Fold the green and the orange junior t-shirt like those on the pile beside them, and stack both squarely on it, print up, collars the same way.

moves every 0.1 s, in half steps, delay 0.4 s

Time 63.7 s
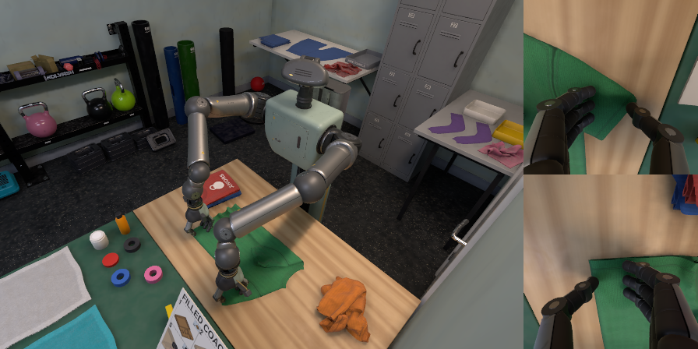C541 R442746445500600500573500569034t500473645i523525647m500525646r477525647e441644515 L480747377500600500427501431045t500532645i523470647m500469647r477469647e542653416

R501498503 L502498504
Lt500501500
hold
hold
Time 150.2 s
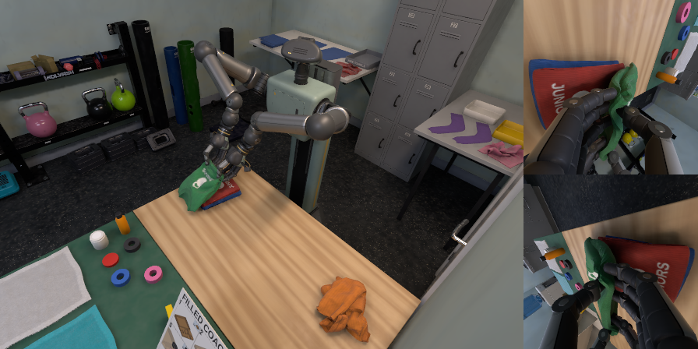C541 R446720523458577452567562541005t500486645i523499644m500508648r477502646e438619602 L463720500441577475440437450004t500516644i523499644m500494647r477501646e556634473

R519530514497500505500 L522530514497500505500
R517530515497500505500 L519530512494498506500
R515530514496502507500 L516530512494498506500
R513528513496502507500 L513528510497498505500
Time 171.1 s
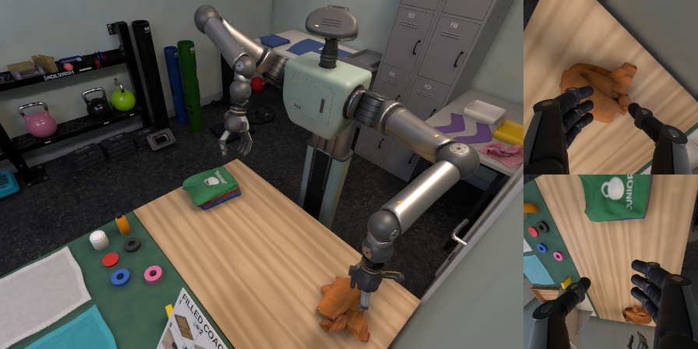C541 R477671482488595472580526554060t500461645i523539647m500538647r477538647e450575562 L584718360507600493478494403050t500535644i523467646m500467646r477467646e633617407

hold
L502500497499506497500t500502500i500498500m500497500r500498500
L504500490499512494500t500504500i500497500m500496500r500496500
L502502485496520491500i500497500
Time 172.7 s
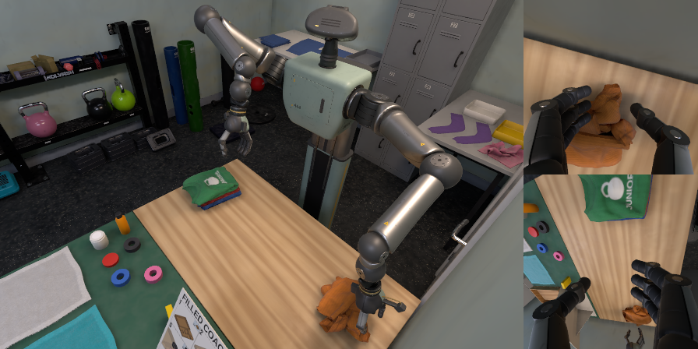C541 R477671482488595472580526554060t500461645i523539647m500538647r477538647e450575562 L589730348521596480434499425057t500538644i523464646m500463646r477463646e624625404

L503530499
L502514501
L501502503
hold
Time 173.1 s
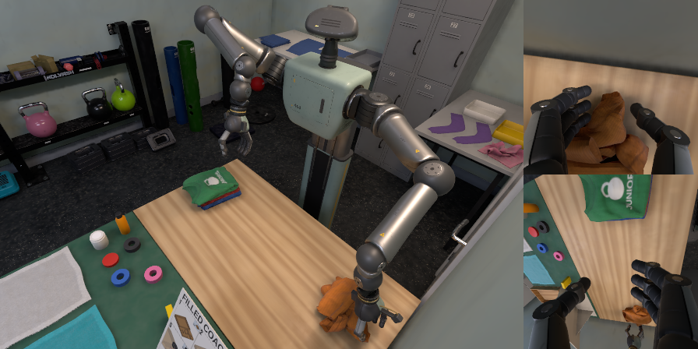C541 R477671482488595472580526554060t500461645i523539647m500538647r477538647e450575562 L591740346522595478429500430057t500538644i523464646m500463646r477463646e621631403

hold
hold
hold
L501500503
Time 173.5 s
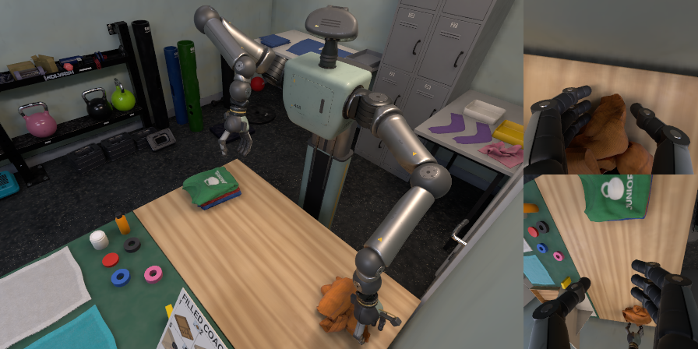C541 R477671482488595472580526554060t500461645i523539647m500538647r477538647e450575562 L591742346522595478429500430057t500538644i523464646m500463646r477463646e621632403

L500504504
L498508503
L498508503
L497508505
L499508506
L500508504
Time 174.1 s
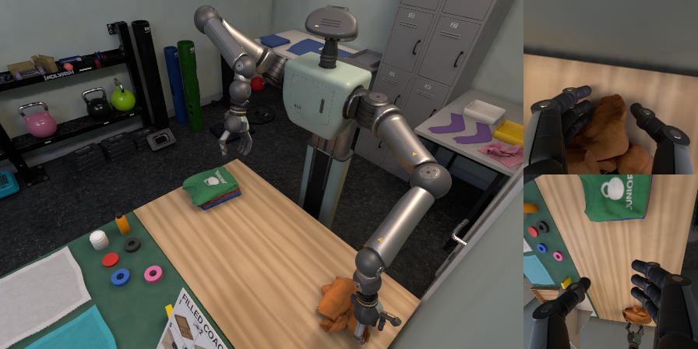C541 R477671482488595472580526554060t500461645i523539647m500538647r477538647e450575562 L591744346522595478429500430057t500538644i523464646m500463646r477463646e620632403

L500508504
L498506503
hold
L501496503
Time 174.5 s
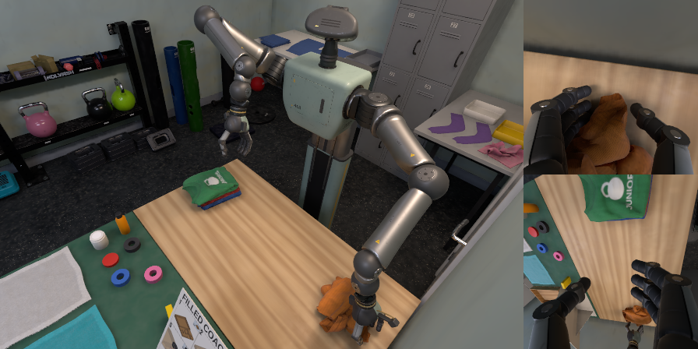C541 R477671482488595472580526554060t500461645i523539647m500538647r477538647e450575562 L591746346522595478429500430057t500538644i523464646m500463646r477463646e619634403

hold
hold
L501498503
hold
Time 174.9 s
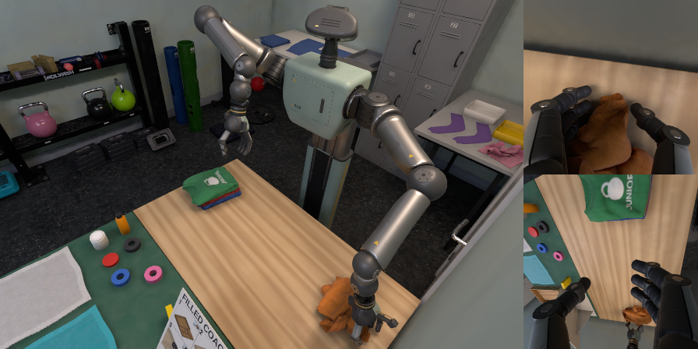C541 R477671482488595472580526554060t500461645i523539647m500538647r477538647e450575562 L591747346522595478429500430057t500538644i523464646m500463646r477463646e619634403

hold
Lt500497500i500503500m500503500r500503500
Lt500495500i500505500m500505500r500505500
hold
Lt500495500i500505500m500505500r500505500
Lt500496500i500505500m500505500r500505500
Lt500496500i500505500m500505500r500505500
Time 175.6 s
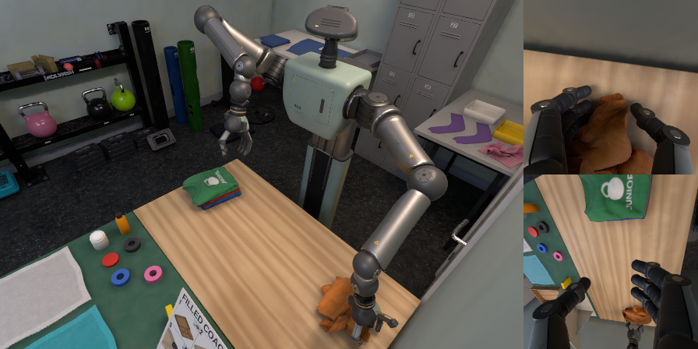C541 R477671482488595472580526554060t500461645i523539647m500538647r477538647e450575562 L591747346522595478429500430055t500537644i523465646m500465646r477463646e619634403

Lt500496500i500505500m500505500r500505500
Lt500496500i500505500m500505500r500505500
Lt500496500i500505500m500504500r500505500
Lt500496500i500505500m500505500r500505500
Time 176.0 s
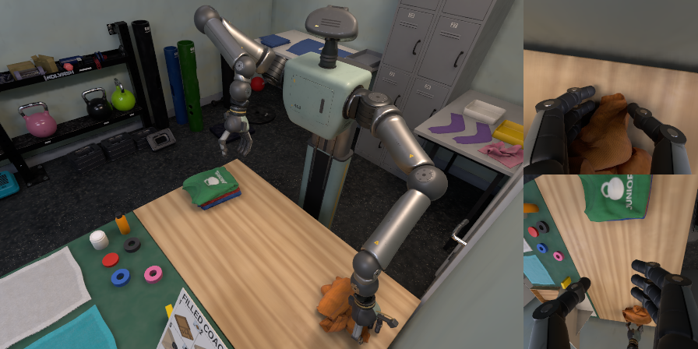C541 R477671482488595472580526554060t500461645i523539647m500538647r477538647e450575562 L591747346522595478429500430044t500532645i523471646m500470646r477468646e619634403

Lt500496500i500505500m500504500r500505500
Lt500496500i500505500m500504500r500504500
Lt500496500i500505500m500504500r500505500
Lt500496500i500505500m500504500
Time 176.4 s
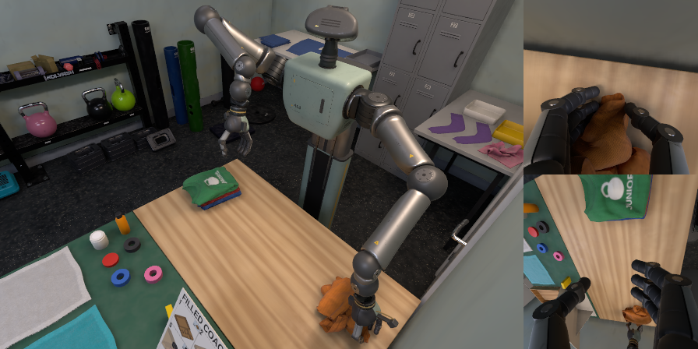C541 R477671482488595472580526554060t500461645i523539647m500538647r477538647e450575562 L591747346522595478429500430035t500528645i523476646m500476646r477472646e619634403

Lt500496500i500505500m500504500r500504500
Lt500496500i500505500m500504500r500504500
Lt500496500i500505500m500504500r500504500
Lt500496500i500505500m500504500r500504500
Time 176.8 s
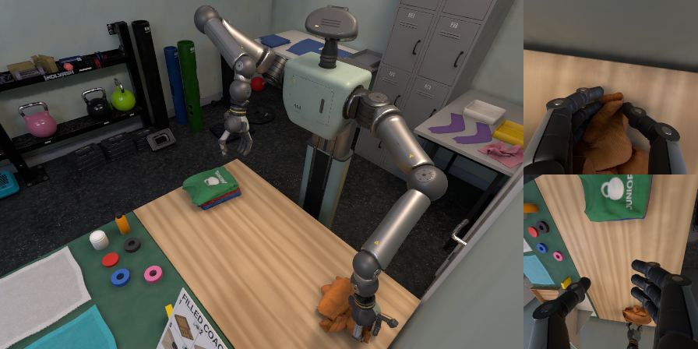C541 R477671482488595472580526554060t500461645i523539647m500538647r477538647e450575562 L591747346522595478429500430026t500524644i523482646m500481646r477477646e619634403

Lt500496500i500505500m500505500r500504500
Lt500496500i500505500m500505500r500504500
Lt500496500i500505500m500505500r500504500
Lt500496500i500505500m500505500r500505500
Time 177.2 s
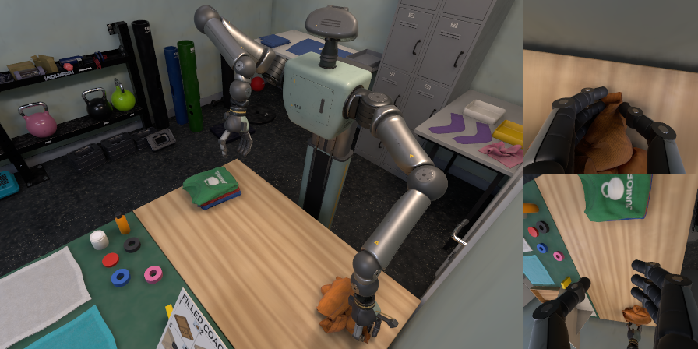C541 R477671482488595472580526554060t500461645i523539647m500538647r477538647e450575562 L591747346522595478429500430017t500520644i523488647m500485646r477481646e619634403

Lt500496500i500505500m500505500
Lt500496500i500505500m500505500r500505500
Lt500496500i500504500m500505500r500505500
Lt500496500m500506500r500505500
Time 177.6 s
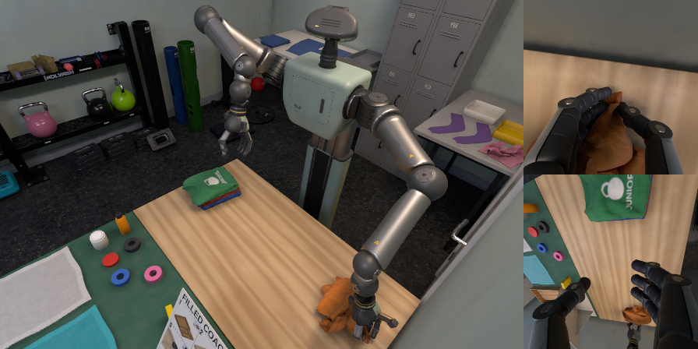C541 R477671482488595472580526554060t500461645i523539647m500538647r477538647e450575562 L591747346522595478429500430008t500516645i523494647m500490647r477485646e619634403

Lt500495500r500505500
Lt500494500r500505500
Lt500498499m500504498r500505500
Lr500505500
